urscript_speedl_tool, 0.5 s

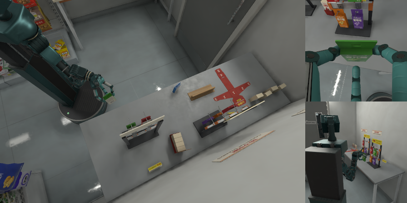R -224 982 393, 52 65 -56, -84 49 -22, 55, tips 0 -38 152, 34 20 152, -26 15 150. Base. Camera 1226, 6 94 35, 100 -7 0

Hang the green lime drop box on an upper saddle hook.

speedl(in_tool([0.000, 0.001, -0.001, 0.00, 0.00, 0.00]), a=5)
rq_move(186)
set_thumb([0.000, 0.000, 0.000])
set_index([0.000, 0.000, 0.000])
set_middle([0.000, 0.000, 0.000])
set_base([0.051, 0.000, 0.016])
